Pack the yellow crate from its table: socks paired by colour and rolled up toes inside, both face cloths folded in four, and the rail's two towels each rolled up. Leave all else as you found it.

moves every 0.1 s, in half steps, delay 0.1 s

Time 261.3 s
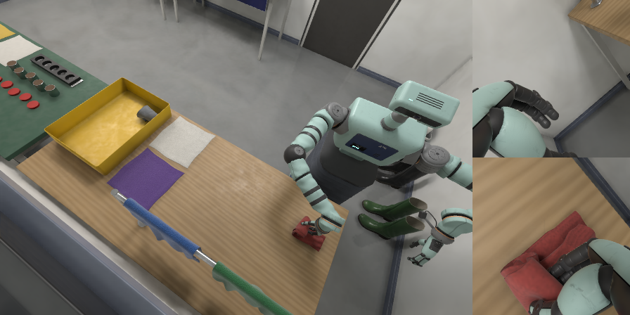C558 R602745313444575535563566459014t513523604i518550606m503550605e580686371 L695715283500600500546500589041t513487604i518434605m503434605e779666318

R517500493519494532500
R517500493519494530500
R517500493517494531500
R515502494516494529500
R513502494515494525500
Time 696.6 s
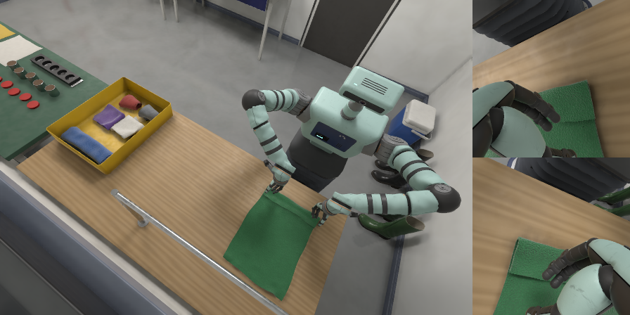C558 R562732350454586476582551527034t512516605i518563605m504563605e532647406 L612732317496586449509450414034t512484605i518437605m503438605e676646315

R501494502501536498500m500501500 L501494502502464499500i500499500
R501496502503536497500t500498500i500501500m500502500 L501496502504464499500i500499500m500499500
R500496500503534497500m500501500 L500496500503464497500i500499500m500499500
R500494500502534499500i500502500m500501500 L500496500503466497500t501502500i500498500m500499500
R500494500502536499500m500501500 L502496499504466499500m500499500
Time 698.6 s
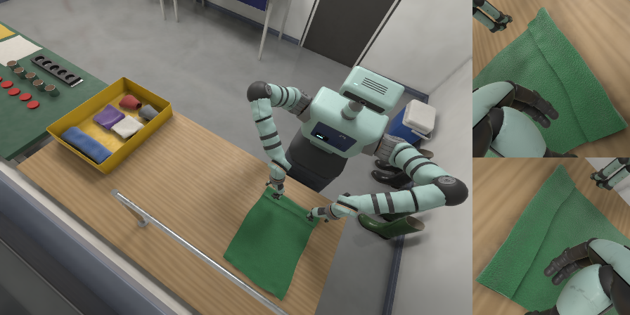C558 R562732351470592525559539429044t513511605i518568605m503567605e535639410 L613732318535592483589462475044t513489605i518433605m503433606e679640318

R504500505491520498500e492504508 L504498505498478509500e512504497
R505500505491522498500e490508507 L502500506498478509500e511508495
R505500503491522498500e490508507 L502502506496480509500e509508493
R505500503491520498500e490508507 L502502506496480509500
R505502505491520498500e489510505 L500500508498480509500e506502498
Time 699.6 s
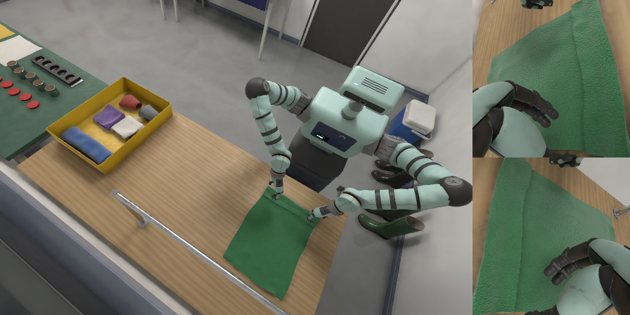C558 R564734352481597518528523407044t513511605i518568605m503567605e533639413 L613734320525596491596477513044t513489605i518433605m503433606e683641318

R505504505491522498500 L500502508496480509500
R507504504491522498500 L502504508496478509500
R510504506491520498500 L502504508498478509500
R507504504491520498500 L501502510499480511500
R507502504489522499500 L501504510499480511500
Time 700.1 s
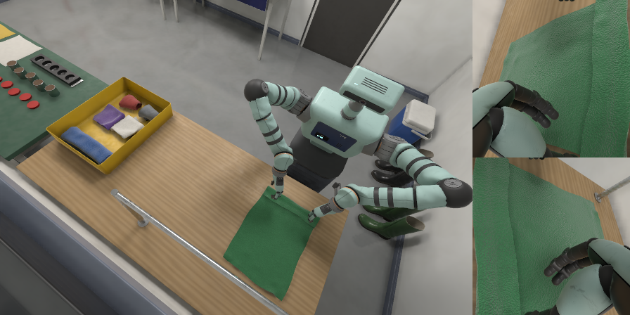C558 R566735353486598514509515402044t513511605i518568605m503567605e531641412 L613735322518598493593485533044t513489605i518433605m503433606e684643317

R508504506489522499500 L502504508498478509500
R508504506491520498500 L501504510498478509500
R510504506491520496500 L501506510498480509500
R510504506491522498500 L501504510498480509500
R508506506491522498500 L501504510498478509500
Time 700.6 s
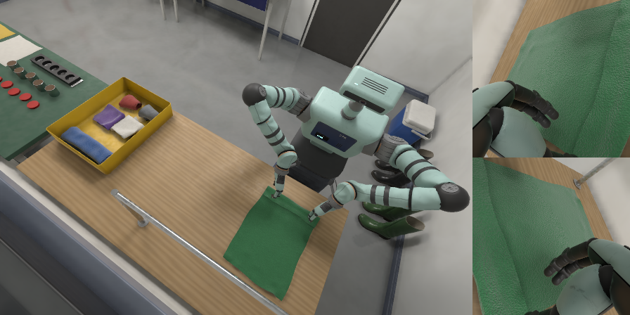C558 R568737353491599506487505401044t513511605i518568605m503567605e530646410 L613737324510599495585495552044t513489605i518433605m503433606e682647314

R509506504491520498500 L501504512496480509500
R509504504491520498500 L501506510496480509500
R510506506491520498500 L501506510498480509500
R510506506491522498500 L501506512498478509500e473508499
R512506507489526499500 L502508514497472511500e465510500
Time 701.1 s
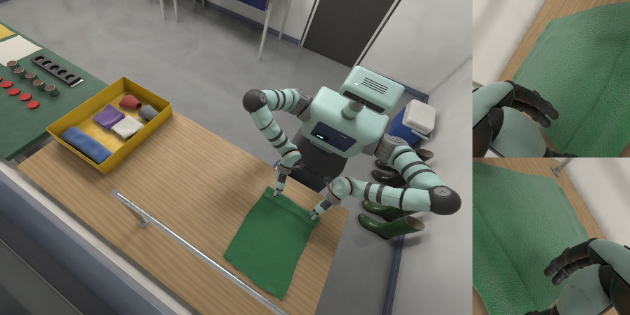C558 R571740354493600500467498405044t513511605i518568605m503567605e532649404 L612740327502600494573503568044t513489605i518433605m503433606e677650313

R515510508487530497500 L500508515497470513500e461514501
R512508507487528497500 L500508515499474511500
R509504504491520498500 L501506510498480509500
R505502503496510499500 L502502508497488505500
R503500503498504501500
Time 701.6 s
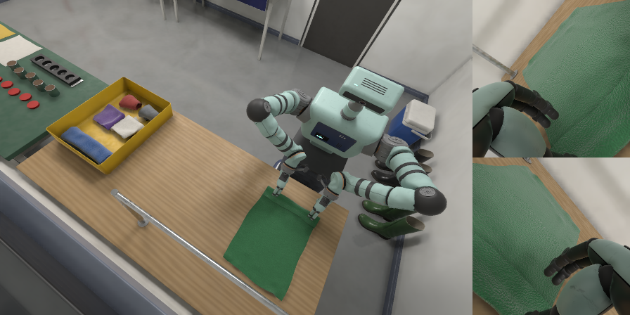C558 R573742355495600492448490415044t513511605i518568605m503567605e536652398 L612742329494600492556510583044t513489605i518433605m503433606e669653313

hold
hold
R502498501499500502500 L501500504
R502502501497500503500 L502502508498500501500
R503506503497500503500 L503506510495500504500
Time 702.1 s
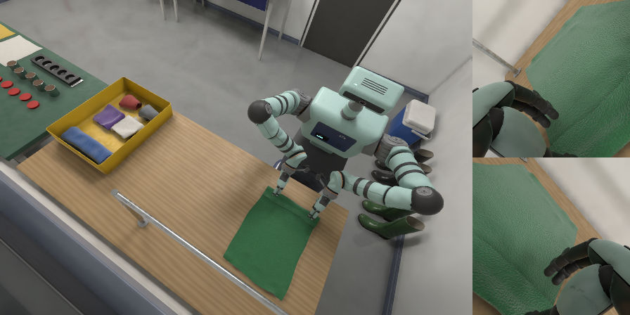C558 R574742355494599491446489417044t513511605i518568605m503567605e536652396 L612742330494599491554511583044t513489605i518433605m503433606e668654314

R503510503495500504500e497526490 L503510510493500504500e488528493
R503512503493500504500e493532490 L503512510495500504500e495536489
R503514503493500504500e493534490 L502514506495500504500e499540488
R503516503e492534494 L501514504e499536490
R502520501e489538497 L501520504e501538489
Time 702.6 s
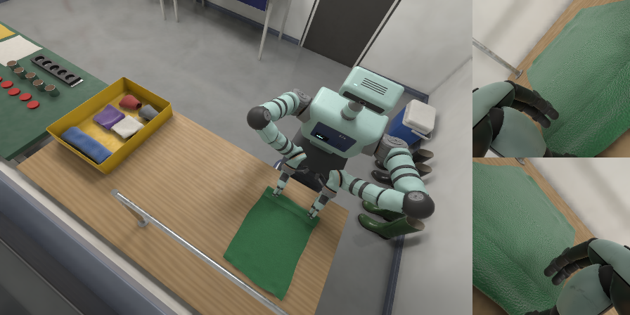C558 R574746355490598485447482417044t513511605i518568605m503567605e536660393 L612746332491599486554517583044t513489605i518433605m503433606e665662311

R501522502e484546500 L501522504e509544487
R501524502e481552505 L501524502e513552486
R501520502e483546507 L501522502e511546488
R501514502498500501500t500503500i500497500m500497500e489536505 L501514502499500502500t500497500i500503500m500503500e509534493
R501506502495500504500t500504500i499498500m500499500e492532502 L502506501495500504500t500495500m500502500e507530496
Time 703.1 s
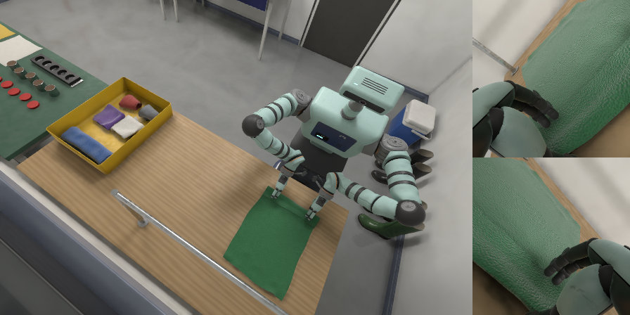C558 R574753355490598485446482417044t513511605i518568605m503567605e532671394 L612753332491599485553517583044t513489605i518433605m503433606e667674309

R502500501490500507500t500509499i499495499m500497499e496530499 L503500503490500507500t500498500i500502500m500502500e505532495
R502500501488500508500t500504500i500496500m500496500e498532499 L501498504488500510500t500499500i500501500
R501498502488500508500t500503500i500497500m500498500e496534501 L501498502488500510500t500495499i500504499m500503499e503534497
R501498502488500508500t500508499i500494500m500496500e491542507 L501500502488500508500t500498500i500503500m500503500e507540496
R502498501488500510500t500503500i500496500m500496500e489552512 L501500502488500508500t500496500i500505500m500505500
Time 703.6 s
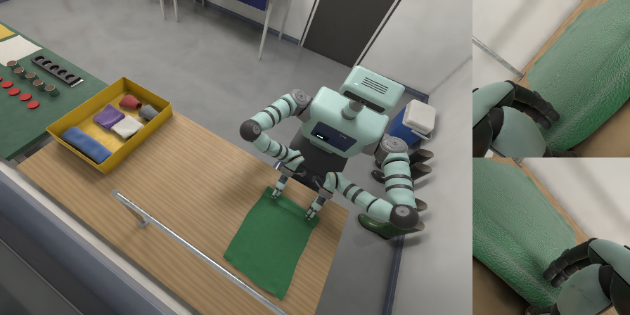C558 R574753355484596476448471420032t513518604i518562605m504563605e530681394 L612753332484596476552528581035t513484604i518437605m503436605e668683308

R501498502488500510500t500503500i500495500m500495500e488556516 L500500500488500508500t500497500i500504500m500505500e506538500
R501500502488500508500t500502500i500496500m500496500e489558520 L501500502488500508500t500494500i500505500m500505500
R501500502486500508500t500503500i500495500m500495500e491558521 L501500502486500508500t500497500i500505500m500505500e513548501
R501500502486500508500t500503500i500495500m500495500e493552521 L500500500486500510500t500495500i500507500m500505500e519554503
R502500501488498508500t500503500i500495500m500495500e497546518 L502500501488500510500t500492500i500505500m500505500e519550503
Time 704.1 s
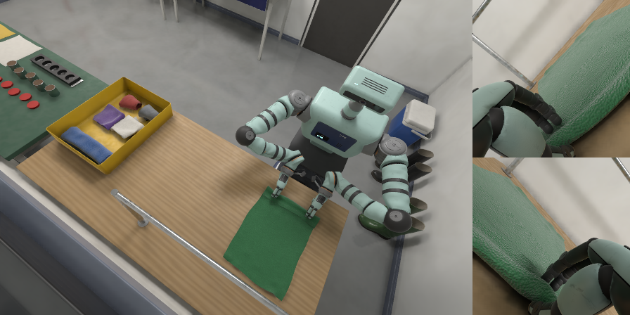C558 R573753354477591465450458424019t513523604i518555605m504556605e528696399 L612753331478591465550541576022t513478604i518444605m503444605e671694308

R502498501490500507500t500502500i500495500m500495500 L502500501490500507500t500497500i500505500m500505500e516542504
R501498502495500504500t500503500m500495500e497522511 L500498500497500503500t500497500i500504500m500505500
R500496500504500499500e494504510 L500496500503500497500t500499500i500501500m500501500e510500499
R500494500509500493500t500503500e494488508 L501494502509500493500t500493498i500504498m500502498e512494497
R500492500512500490500t500502500i500497500e491482507 L501492502512500492500t501486496i499508497m500505498
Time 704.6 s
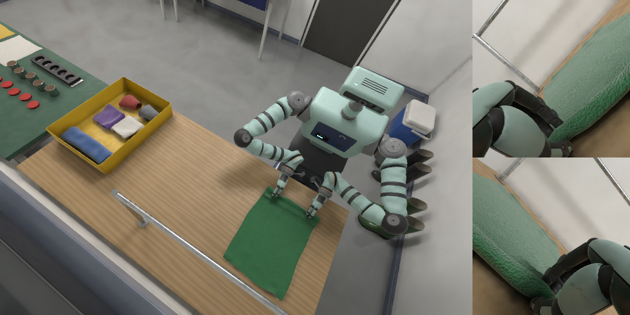C558 R573753354475589463451455425010t513527604i518550605m504549605e527701403 L612753331476590463549544575013t513474605i518450605m503448606e675699308

R500490500518500489500t500508498i500493498m500497499e486478510 L499490498518500489500t501484494i499510496m501506497e515476494
R499488498523500485500t501514495i500489496m500495498e485478515 L498490499523500485500t501486495m501505498e523478493
R499490498521500486500m500495498 L498490501523500485500e517474493
R499490498517500487500t500510497i499494498 L498490501520500488500
R499490498517500487500t500508497i499495498m500498499 L499492498516500489500
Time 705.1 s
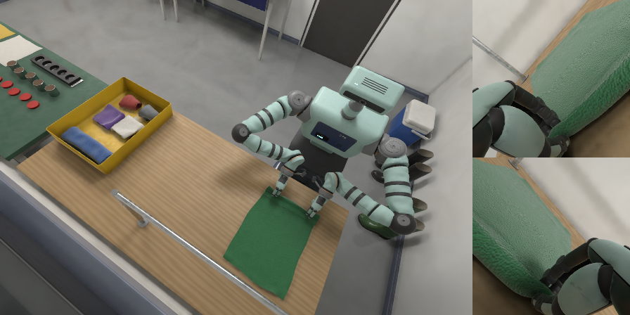C558 R573752354485596478448473419003t514530604i518545604m503547604e524696405 L612752331486597478552526581005t514469603i517452604m504450605e678694307

R499492498518500489500t500507498 L499492498516500489500
R499492498516500489500t500506498i500496499m500498500 L499492498518500489500
R499492496516500489500t500505498i500497499m500499500 L497492497516500489500
R498492499516500489500t500505499 L497492497516500489500
R498492499516500489500t500504499i500498500 L499492496516500489500
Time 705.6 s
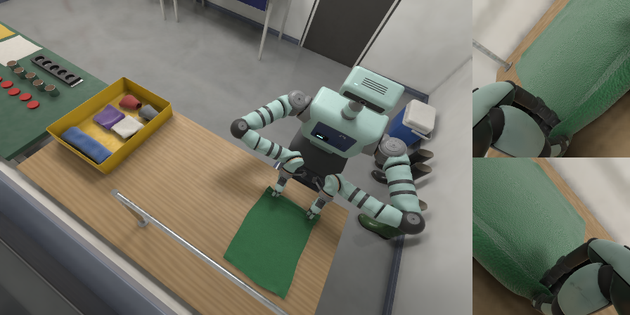C558 R573751353495600494446492416004t514529604i518545605m503546605e522690406 L611751330496600494554508584005t514469603i517452604m504450604e680687306

R497492497516500489500t500504499 L497492497516500489500
R499492496516500489500t499503499 L498492499518500489500
R499492496518500489500i500499499 L499492496518500489500
R497492497518500489500t499502500 L499492496516500489500
R497494497516500489500m500500501 L497494497516500489500
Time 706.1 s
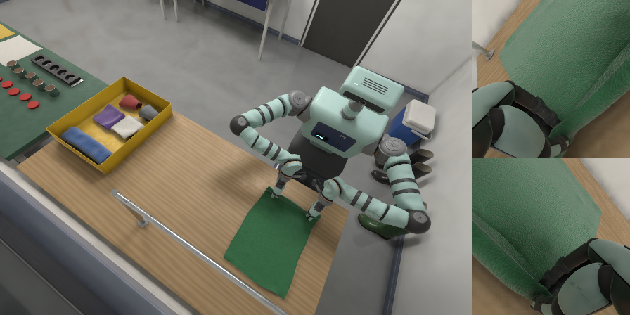C558 R572749352507599511446513417005t513528604i518545605m503546605e521685407 L611749329507599511554486583005t514469603i517452604m504450604e682683306

R497494497516500489500i500499500 L497494497516500489500
R497494497516500489500t499501499 L499494496516500489500
R499494496515500487500 L499494496516500489500
R497494497516500489500 L497494497518500489500
R497494497516500489500t500502500 L497494497518500491500
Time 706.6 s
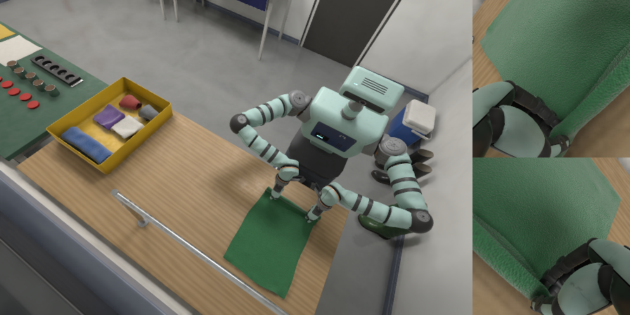C558 R572749352517595526448531420006t513528604i518546605m503547606e521684407 L610749328518595526551468580005t514469603i517452604m504450604e681681306

R497496497516500489500 L497494497516500489500
R497496497516500489500 L497496497516500489500m500504499
R499496496516500489500 L497496497516500489500
R498496494516500489500 L498496494516500489500
R496496495516500489500 L498496494516500489500
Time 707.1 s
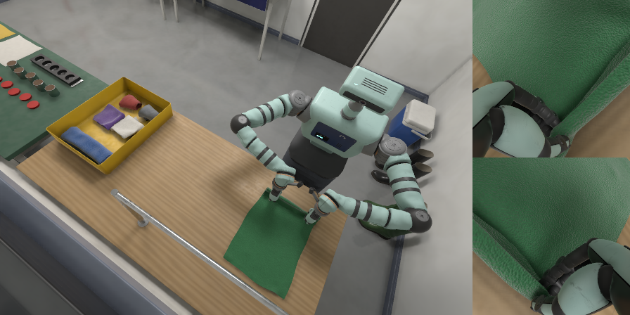C558 R571748351526587541452548427006t513528605i518546605m503547606e522684405 L609748327527587541547451573005t514469603i517452604m504451605e679681306

R496496495516500489500 L497496497516500489500
R497496497516500489500 L497496497516500489500
R496496495516500489500 L496498495516500489500
R496496495516500489500 L496498495516500489500
R496498495516500489500 L496498495516500489500
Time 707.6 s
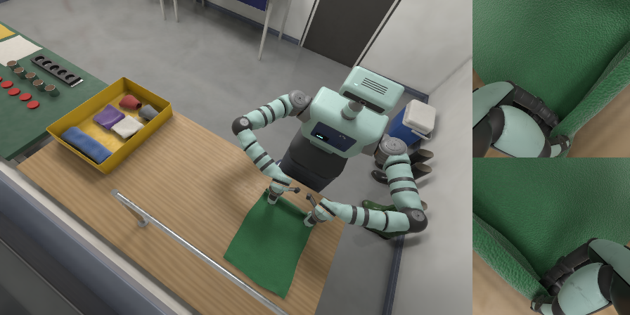C558 R570747349535577554458564436006t513528605i518546605m503547606e524684402 L608747326535576554541435564005t514469603i517453604m504451605e675682307

R496498495518500489500 L496496495516500489500
R496498495516500489500 L496496495516500489500
R496498495516500489500 L498498492516500489500
R495498495516500489500 L496498495516500489500
R496496495516500489500 L496498495516500489500
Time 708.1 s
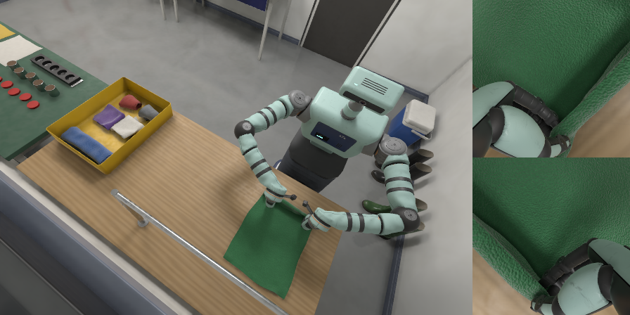C558 R569747347542563565466578447006t513528605i518546605m503547606e528686398 L607747324542563565534422553005t514469603i517453604m504451605e670683308

R496498495516500489500 L496498495516500489500
R496498495516500489500 L496498493516500489500
R494498493516500489500 L496498493518500489500
R493500491520498488500 L495500491521500486500
R493500490523500487500 L495500491523500485500
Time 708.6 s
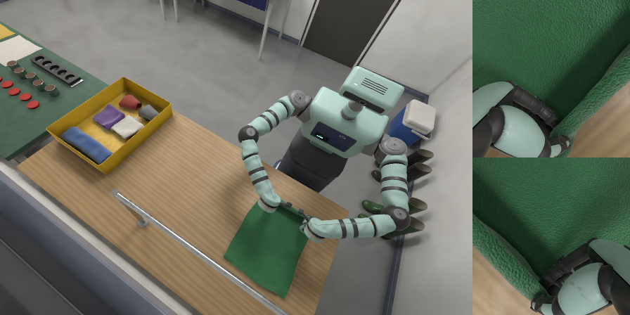C558 R568747345548547574475588460006t513528605i518546605m503547606e533688392 L606747322548546575525411539005t514469603i517453604m504451605e662686310

R495498491521500488500 L493498491519500486500
R496498495516500489500 L496498495516500489500
L500498500
R501498504502500499500
R503496503
